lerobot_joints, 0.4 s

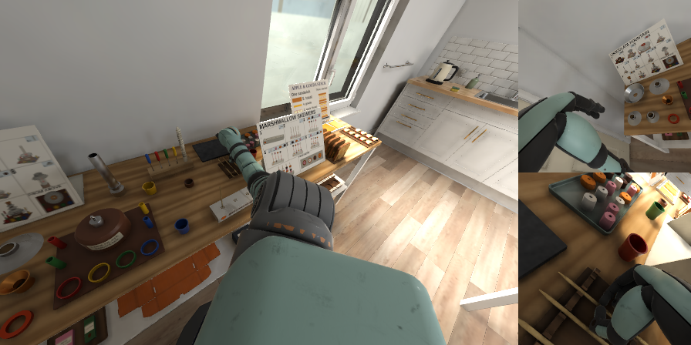R joints 19 43 38 59 38 -107 119, 343 -709 15, 27 16 -95, -55 -78 -29, 0, tips 15 29 91, 16 43 92, 5 37 62. L joints 135 74 -82 112 135 -107 103, 414 144 519, 0 0 -100, -100 0 0, 81, tips 13 10 103, 18 -89 104, 3 -90 105. Torso joints 266. Base. Head -73 42. Camera 70 -81 617, 15 -71 -69, -95 -30 10
{"right_j1.pos": 18.7, "right_j2.pos": 42.6, "right_j3.pos": 38.1, "right_j4.pos": 58.7, "right_j5.pos": 38.3, "right_j6.pos": -106.9, "right_j7.pos": 119.2, "right_grip.pos": 0, "right_thumb_x.pos": 14.5, "right_thumb_y.pos": 29.1, "right_thumb_z.pos": 90.6, "right_index_x.pos": 16.1, "right_index_y.pos": 43.4, "right_index_z.pos": 91.6, "right_middle_x.pos": 4.8, "right_middle_y.pos": 36.8, "right_middle_z.pos": 62.3, "left_j1.pos": 135.4, "left_j2.pos": 73.7, "left_j3.pos": -81.5, "left_j4.pos": 112.4, "left_j5.pos": 135.1, "left_j6.pos": -106.9, "left_j7.pos": 102.6, "left_grip.pos": 100, "left_thumb_x.pos": 12.7, "left_thumb_y.pos": 10.3, "left_thumb_z.pos": 103.3, "left_index_x.pos": 17.8, "left_index_y.pos": -89.1, "left_index_z.pos": 104.3, "left_middle_x.pos": 3.5, "left_middle_y.pos": -89.5, "left_middle_z.pos": 105.2, "t1.pos": 265.8, "forward.pos": 0.0, "left.pos": 0.0, "turn_left.pos": 0.0, "pan.pos": -72.7, "tilt.pos": 42.2}

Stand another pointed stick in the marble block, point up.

{"right_j1.pos": 19.0, "right_j2.pos": 42.4, "right_j3.pos": 39.2, "right_j4.pos": 60.3, "right_j5.pos": 38.8, "right_j6.pos": -109.7, "right_j7.pos": 120.3, "right_grip.pos": 0, "right_thumb_x.pos": 14.6, "right_thumb_y.pos": 34.4, "right_thumb_z.pos": 88.7, "right_index_x.pos": 16.0, "right_index_y.pos": 41.1, "right_index_z.pos": 90.3, "right_middle_x.pos": 4.9, "right_middle_y.pos": 36.9, "right_middle_z.pos": 57.2, "left_j1.pos": 135.4, "left_j2.pos": 73.7, "left_j3.pos": -81.5, "left_j4.pos": 112.4, "left_j5.pos": 135.1, "left_j6.pos": -106.9, "left_j7.pos": 102.6, "left_grip.pos": 100, "left_thumb_x.pos": 12.7, "left_thumb_y.pos": 10.3, "left_thumb_z.pos": 103.3, "left_index_x.pos": 17.8, "left_index_y.pos": -89.1, "left_index_z.pos": 104.3, "left_middle_x.pos": 3.5, "left_middle_y.pos": -89.5, "left_middle_z.pos": 105.2, "t1.pos": 265.8, "forward.pos": 0.0, "left.pos": 0.0, "turn_left.pos": 0.0, "pan.pos": -72.7, "tilt.pos": 42.2}
